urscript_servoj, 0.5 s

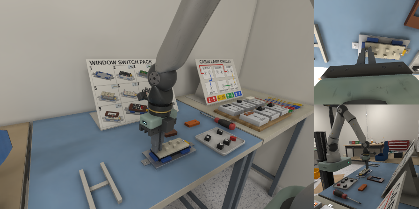R joints 3 28 13 129 -15 25 11, 426 58 42, 1 0 -100, 20 -98 0, 8. Torso joints 557. Camera 91 307 346, 76 -54 -36, -56 -82 6
servoj([0.0494, 0.4819, 0.2274, 2.2483, -0.2590, 0.4277, 0.1840])
rq_move(237)
set_torso([0.557])

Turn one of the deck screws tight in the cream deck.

servoj([-0.2049, 0.4754, -0.0611, 2.2479, 0.0684, 0.4207, 0.9959])
rq_move(255)
